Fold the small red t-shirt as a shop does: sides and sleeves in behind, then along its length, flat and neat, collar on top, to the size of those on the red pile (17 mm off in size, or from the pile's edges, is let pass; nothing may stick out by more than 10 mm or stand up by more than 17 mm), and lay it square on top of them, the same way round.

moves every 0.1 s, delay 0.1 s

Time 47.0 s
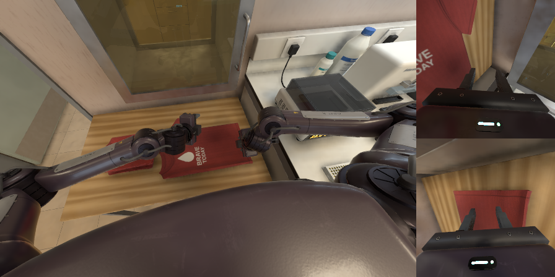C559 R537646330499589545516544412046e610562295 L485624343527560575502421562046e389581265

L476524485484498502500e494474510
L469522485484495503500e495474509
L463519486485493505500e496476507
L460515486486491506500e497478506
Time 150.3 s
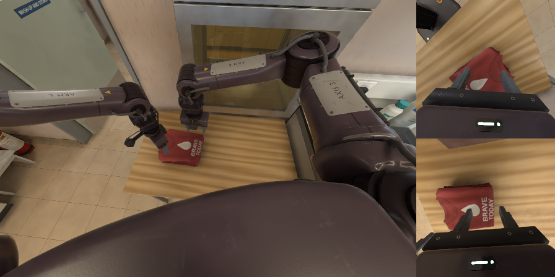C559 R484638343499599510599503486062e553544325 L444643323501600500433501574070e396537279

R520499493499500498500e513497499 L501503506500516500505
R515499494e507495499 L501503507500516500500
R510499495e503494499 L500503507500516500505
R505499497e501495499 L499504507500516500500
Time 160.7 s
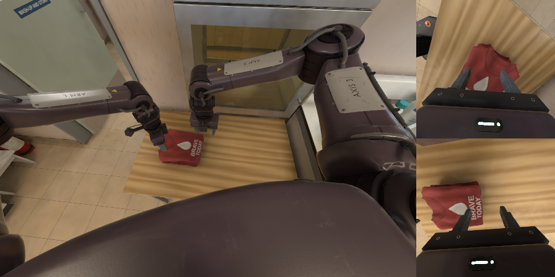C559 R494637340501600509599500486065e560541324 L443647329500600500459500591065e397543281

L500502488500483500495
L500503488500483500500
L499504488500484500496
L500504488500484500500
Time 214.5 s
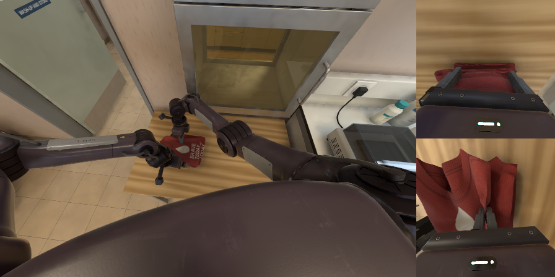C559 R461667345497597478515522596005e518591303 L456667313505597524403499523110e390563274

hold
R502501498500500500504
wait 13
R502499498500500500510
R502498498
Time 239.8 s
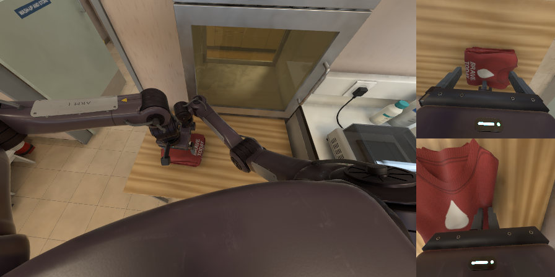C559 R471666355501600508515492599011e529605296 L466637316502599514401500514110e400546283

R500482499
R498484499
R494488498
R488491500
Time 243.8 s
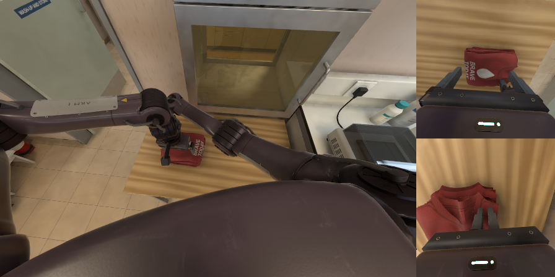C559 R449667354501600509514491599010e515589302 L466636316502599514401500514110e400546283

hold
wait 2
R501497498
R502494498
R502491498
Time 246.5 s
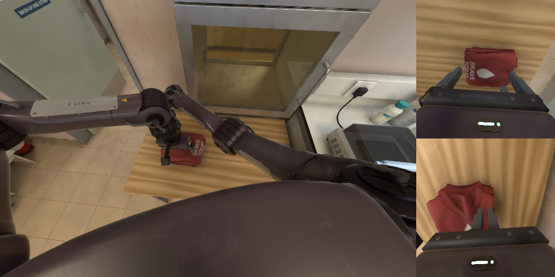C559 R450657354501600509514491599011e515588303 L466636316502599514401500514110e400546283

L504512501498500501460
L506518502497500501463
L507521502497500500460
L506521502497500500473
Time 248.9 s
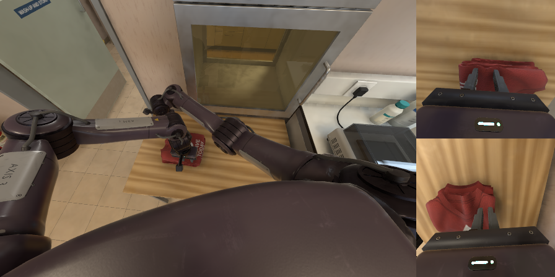C559 R449657354501600509514491599011e515588303 L471667317501600505401500515035e411563288

L500490499500500500503
L500485499
L500483499501500500504
L500483499502500500500
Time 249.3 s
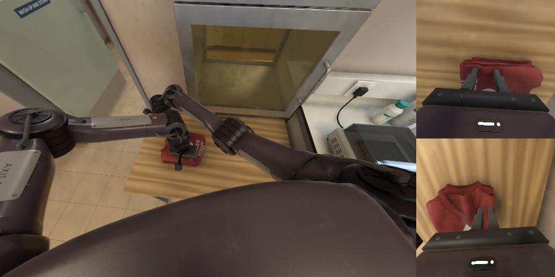C559 R450657354501600509514491599011e515588303 L471663317501600505401500515038e410561288

L499485498504500500506e493490498
L497487496506500500500e490491496
L496488494507500499510e488492494
L494488492508500498500
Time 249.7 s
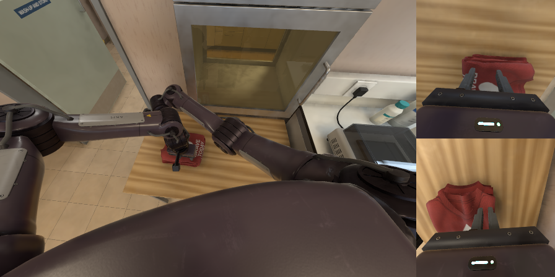C559 R449657354501600509514491599011e515588303 L470656316501599511401499515048e406557286

L492489489508500499514
L490490487508500499500
L489492485507500499516
L487493483507500499500
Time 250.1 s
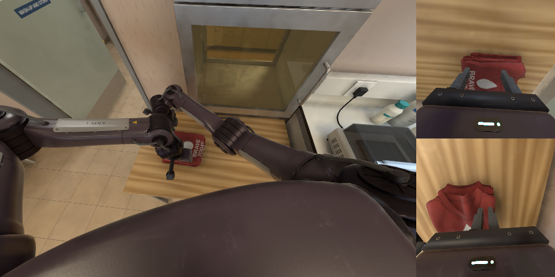C559 R450657354501600509514491599011e515588303 L466651311504597524401500515078e396554280

L487494482507500499517
L487495481507500499500
L489497484506500499509
L492498488504500500500
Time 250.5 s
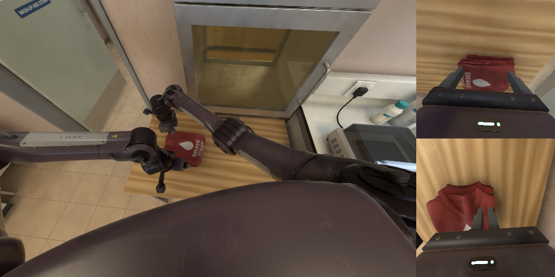C559 R450657354501600509514491599011e515588303 L461649304505594533401500515103e389554274

L495499492502500500500
L499500496501500500500
hold
hold
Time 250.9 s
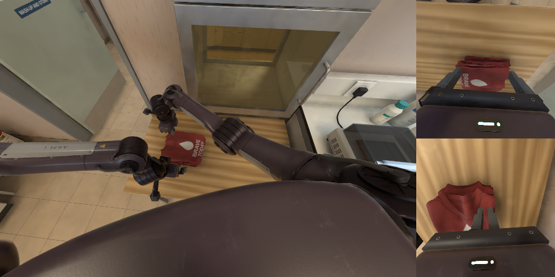C559 R450657354501600509514491599011e515588304 L458649301506593537401500515110e385554269

hold
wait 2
L502499499
hold
hold
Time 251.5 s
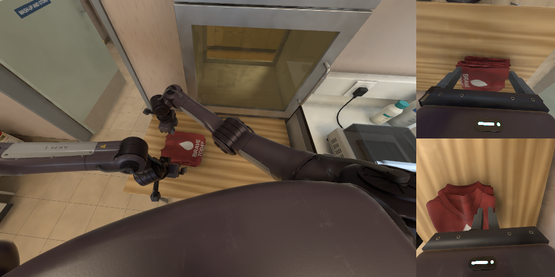C559 R450657354502600509514491599011e515588303 L458649301506593537401500515110e385554270

hold
R502498494499500501500
R503498489499500502500
R504498484499500503500e506515492
R505499482498500503500
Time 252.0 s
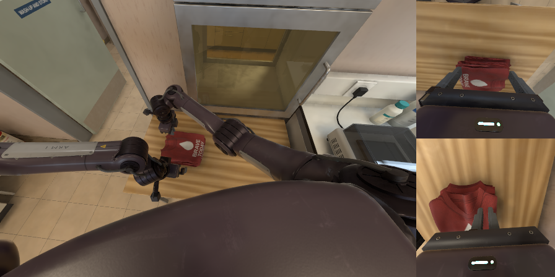C559 R450657352500600508515492599011e516590303 L458649301506593537401500515110e385554270

R506499483498500503500
R505499484499500503500 L501499500
R505501484499500503500 L501499500
R505503486499500502500e502512488
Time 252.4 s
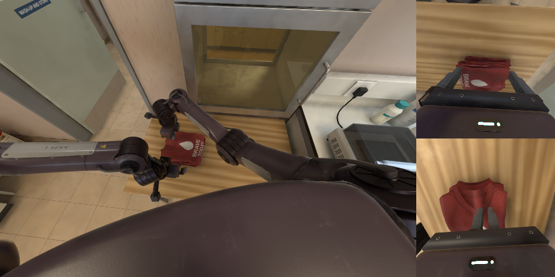C559 R451657345495600506515495599011e518597298 L458649301506593537401500515110e385554270

R504505489499500501500e502511489
R503506491e503507493
R503507495e504504499
R502508498e505501502
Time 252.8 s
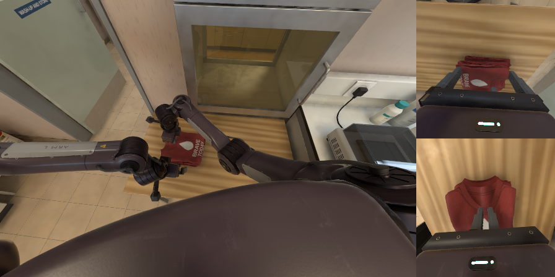C559 R452659341493600505515497599011e520602293 L458649301506593537401500515110e385554270

R501508500
R501506499
R502505499
R501505499
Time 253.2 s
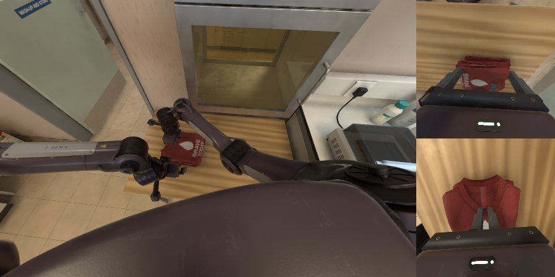C559 R453663341493600504515497599011e522603293 L458649301506593537401500515110e385554270

R501504499
R501502499
R501501499
hold
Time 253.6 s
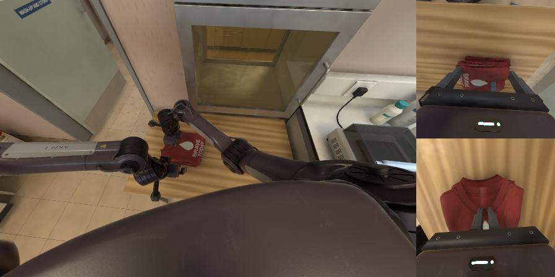C559 R453665341493600504515497599011e523603294 L458649301506593537401500515110e385555270

hold
R501499499500500500503
R501497500
R501495501500500500507
R500493502
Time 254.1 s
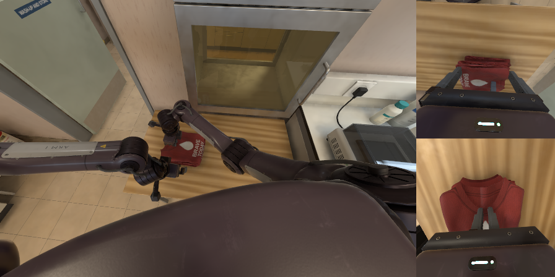C559 R452665341494600504515497599013e522603294 L458649301506593537401500515110e385555270

R500491503500500500504
R500489503
R500490503500500500505
R500490503
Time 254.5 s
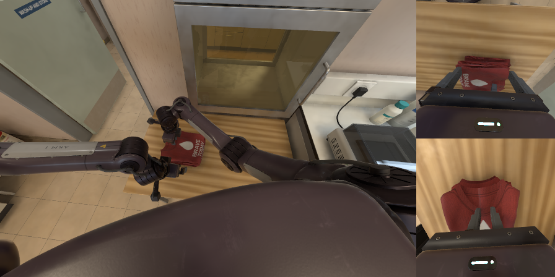C559 R452662342494600504515497599022e521601295 L458649301506593537401500515110e385554270

R499490503500500501504
R499490503
R500490503500500500500
R500492502
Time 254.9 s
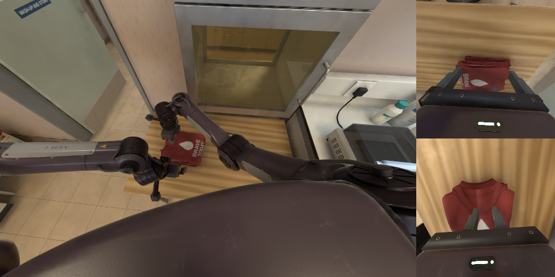C559 R451658344493600504515497599031e519599296 L458649301506593537401500515110e385555270

R501494501
R501496500
R501498499500500500503
hold
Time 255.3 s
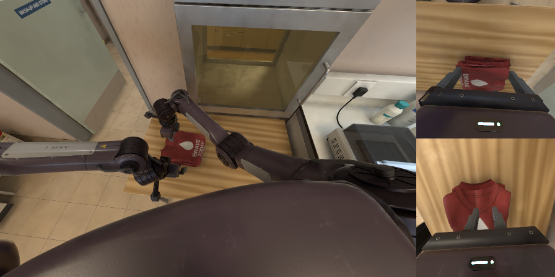C559 R451656345493600504515497599031e518598297 L458649301506593537401500515110e385555270

hold
hold
hold
hold
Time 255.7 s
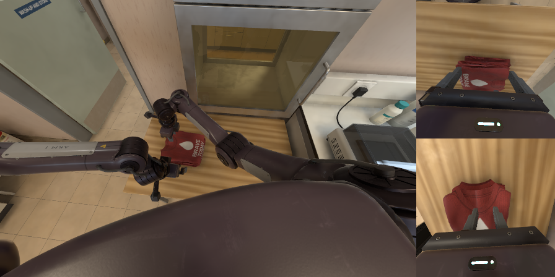C559 R451656345493600504515497599034e518598297 L458649301506593537401500515110e385555270

hold
R501499504500500499493
R500500510501500498483
R500501516502500498500
R500502517502500497478
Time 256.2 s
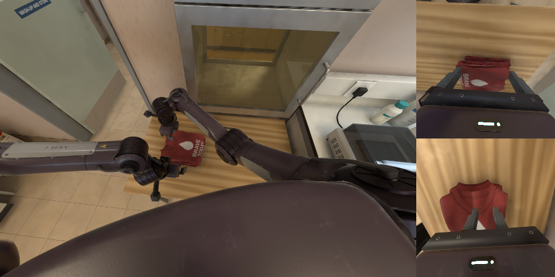C559 R450656348496600505515496599034e517596299 L458649301506593537401500515110e385554270

R500503516502500497500
R500505513502500497500
R501508509502500498500
R501509506
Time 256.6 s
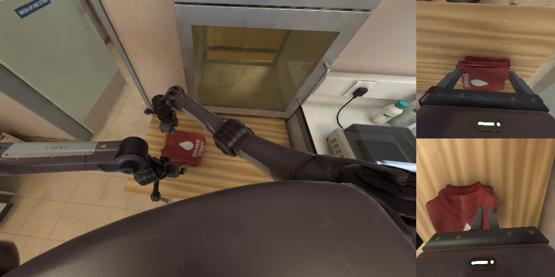C559 R450659355500600508515492599012e516589303 L458649301506593537401500515110e385555270

R502510503501500499500
R501509501
R501508499
R502508498
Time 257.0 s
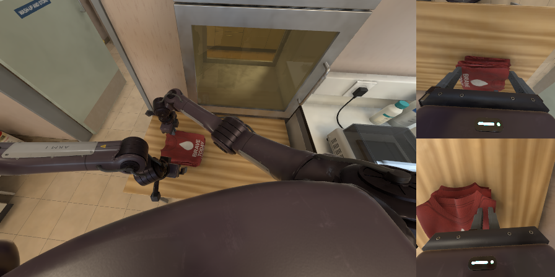C559 R449663357502600509515491599012e514587304 L458649301506593537401500515110e385555270

R502507498
R502505498
R501503499
R501502498
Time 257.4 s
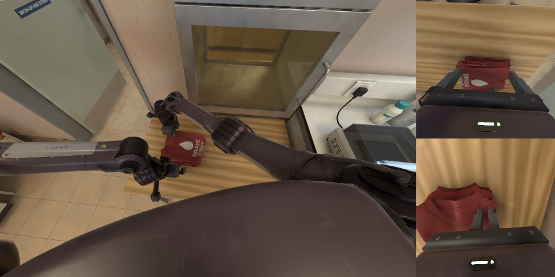C559 R450666357502600509515491599012e514587303 L458649301506593537401500515110e385555270

hold
R502500497
R502500496
R501500495
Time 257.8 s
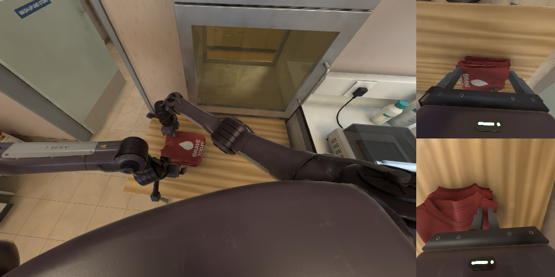C559 R449667357502600509515491599011e514587303 L458649301506593537401500515110e385554270

R501500495
hold
R502500497
hold
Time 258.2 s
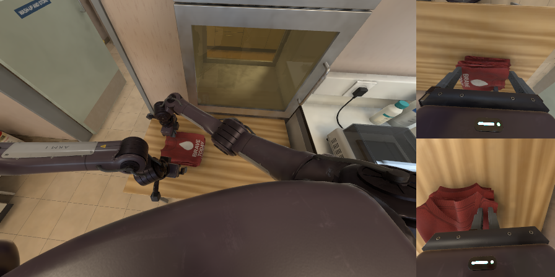C559 R449667356502600509515491599011e514588303 L458649301506593537401500515110e385555270

R502497498
R502495498
R501491498
R502488499
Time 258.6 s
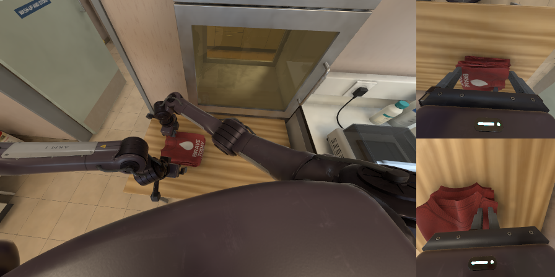C559 R449666355502600509515491599012e515589303 L458649301506593537401500515110e385554270

R502487499
R502488499500500501500
R501489498499500501500
R501491496499500502507
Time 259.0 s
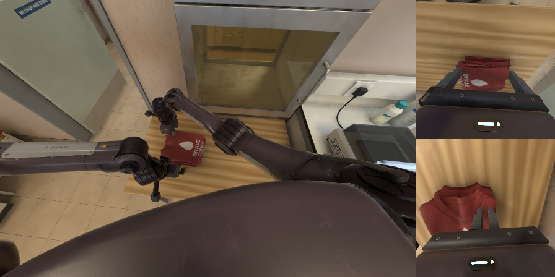C559 R449661355501600508515492599012e515588303 L458649301506593537401500515110e385555270

R502491494499500503500
R504492491498500503517
R504492489498500503500
R504492489498500503519
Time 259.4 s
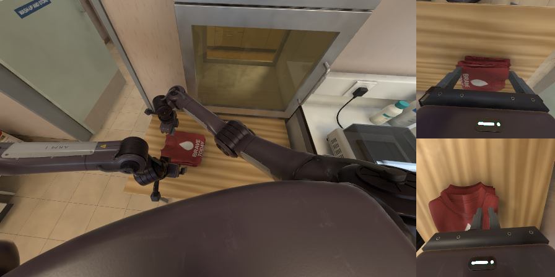C559 R450658353497600506515494599021e517591303 L458649301506593537401500515110e385554270

R504495490
R504496493499500502500
hold
hold
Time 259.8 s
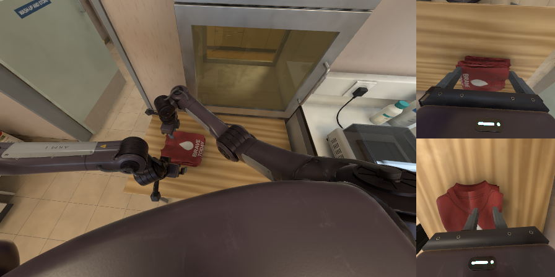C559 R451656350493600505515496599033e518594301 L458649301506593537401500515110e385554270

hold
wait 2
R500498498
hold
hold
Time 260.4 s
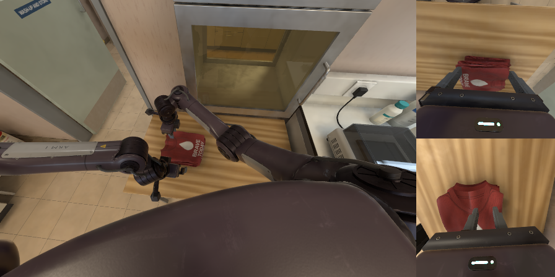C559 R450656350493600504515497599033e518594301 L458649301506593537401500515110e385554270

hold
R503499499
R506499500501500501500
R508500500
R510500499502500502500
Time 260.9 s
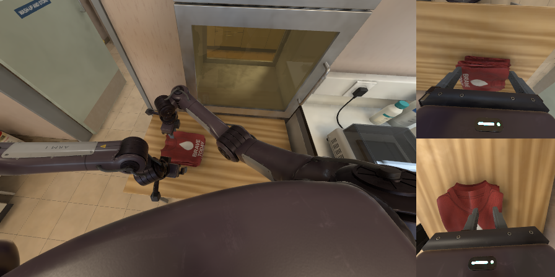C559 R451655350493600505515496599033e519595301 L458649301506593537401500515110e385555270

R512499500502501503500
R514500500502501503500
R515500500502500503500
R516500500503500503500
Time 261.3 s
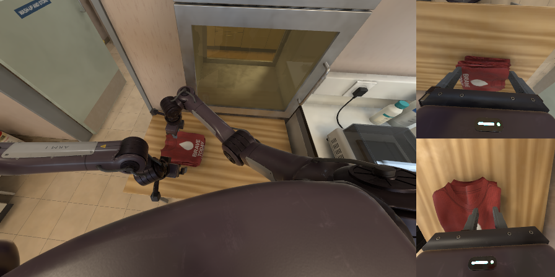C559 R456656350489599508516494598033e524599299 L458649301506593537401500515110e385555270

R518499501503501503500
R520500500503500504500
R520500500504500504500
R520500499504501504500
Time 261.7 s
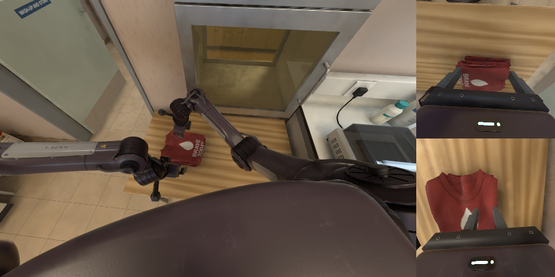C559 R463656351484598512517490598033e532605296 L458649301506593537401500515110e385554270

R519500499503501504500
R520500500502500504503
R521500499501500503500
R522501498500500502506
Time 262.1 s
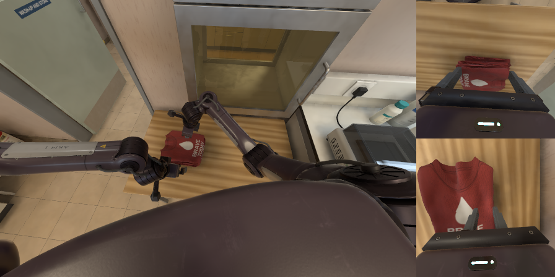C559 R472656351478596518518486597033e545611292 L458649301506593537401500515110e385554270

R522501497500500502500e525500503
R522500496501500502505e533495509
R523501496e532493507
R522501495500500501506e528494503
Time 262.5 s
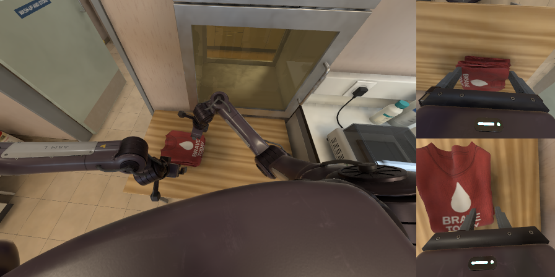C559 R481657350475595518519486597044e554611293 L458649301505593537401500515110e385554270

R520501494500500502500e527495501
R518501493500500502505e526494501
R515501493500500502500e524493501
R513501493500500502508e521492501
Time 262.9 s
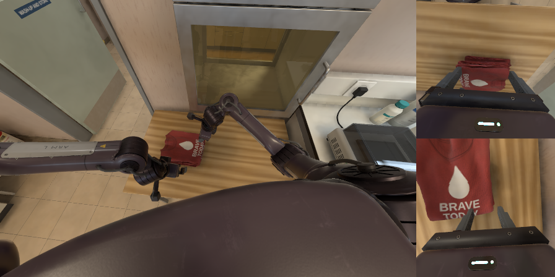C559 R489657348473595519519486597055e567609293 L458649301505593537401500515110e385554270

R511502488498499500500e516491504
R510502483495499499510e512490507
R509502478494498498500e510491506
R508503475495498498507e510491505
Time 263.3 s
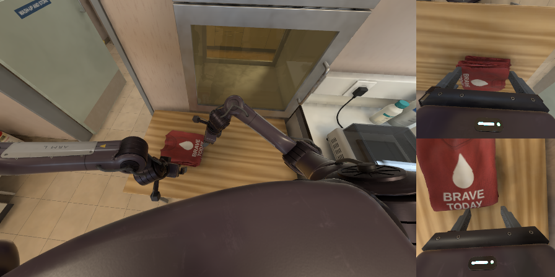C559 R494659343473595515518490598073e575605294 L458649301505593537401500515110e385554270

R506504475495499498500e509491505
R505505479494499498500e505492506
R503507486495499499500e502494506
R501510493497499499500e501496505
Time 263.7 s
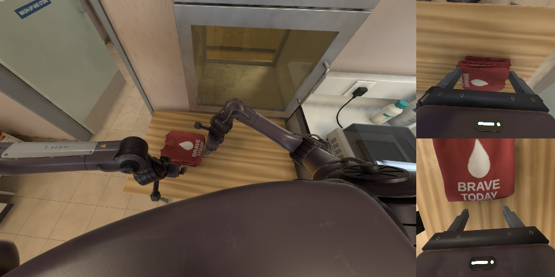C559 R497661333475597506516498599080e580601297 L458649301505593537401500515110e385555270

R501513497e501495504
R500516499e503494504
R501516499e503495504
R500514499e501498502
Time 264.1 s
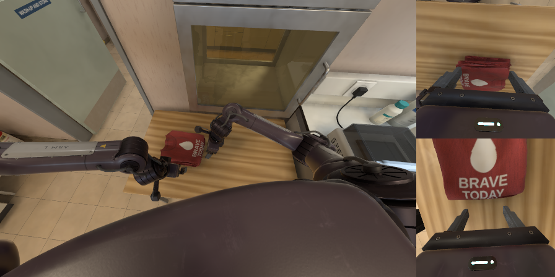C559 R497667332476597504515500599080e581599298 L458649301505593537401500515110e385554270

R499511500
R498508499
R497505499
R497503499
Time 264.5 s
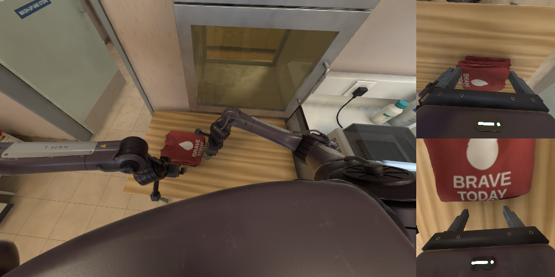C559 R497672332476597504515500599080e581599298 L458649301505593537401500515110e385554270

R497501500
hold
R500499499
hold
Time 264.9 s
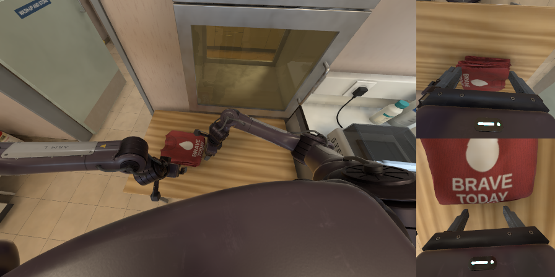C559 R496673332476597504515500599080e580599298 L458649301505593537401500515110e385554270

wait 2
R499500499
R497500499
R496499500
R497499500
R497499500500501500500
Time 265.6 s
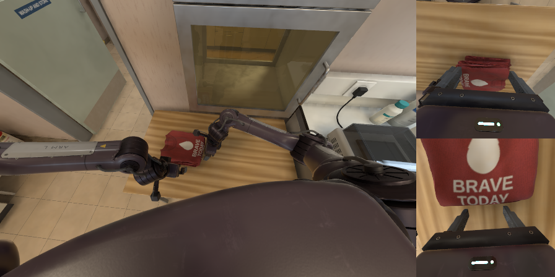C559 R495673332476597504515500599080e579600298 L458649301505593537401500515110e385554270

R496499500
R496499500
R496500499
R496500499500501500500
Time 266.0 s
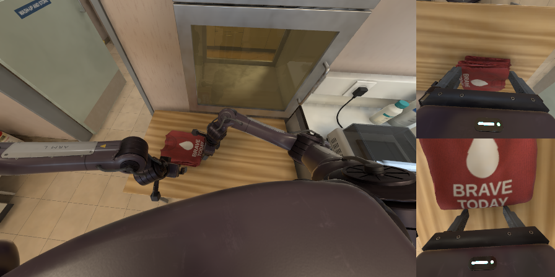C559 R493673332476597504516500599080e577600299 L458649301505593537401500515110e385554270

R496499500
R496499500
R497499500
R497499500
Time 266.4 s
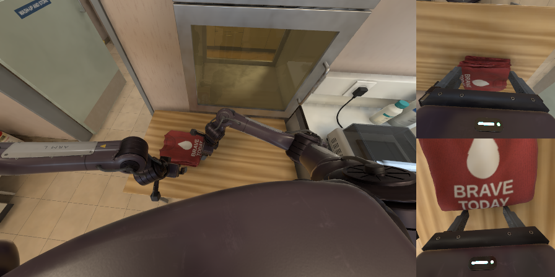C559 R491673333476597504517500599080e576600299 L458649301505593537401500515110e385554270

R497499500
hold
hold
hold
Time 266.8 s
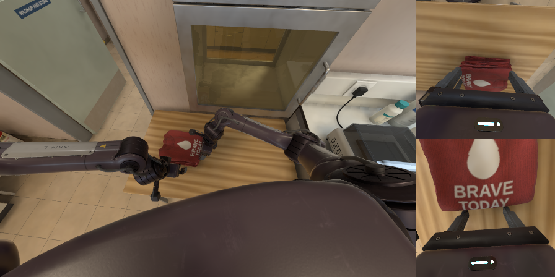C559 R490673333476597504517500599080e575600300 L458649301505593537401500515110e385554270

R503499498
R507499498
R510499497
R512497497500501500504
R511493498
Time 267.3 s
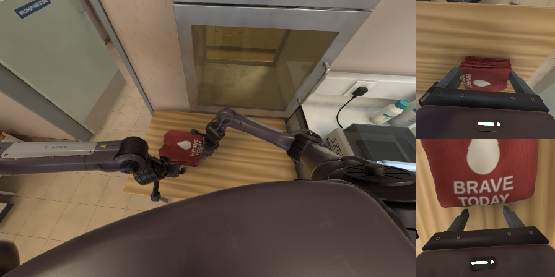C559 R493673332476597504517500599080e577600299 L458649301505593537401500515110e385554270

R509489498500500500511
R507484498e506491505
R505479499500500500511e506486510
R504478499500500501500e507483512
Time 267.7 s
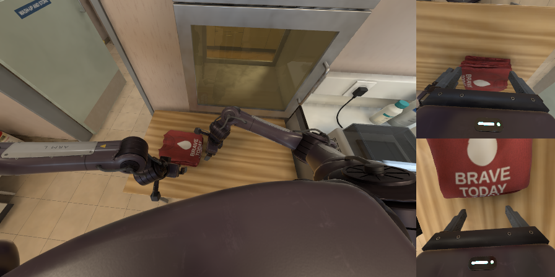C559 R497668332476597504517500599091e581597299 L458649301505593537401500515110e385554270

R502479499500500502503e507483511
R501479499500499502500e507483509
R501480499500499503504e507483508
R501480499500499503500e508483507
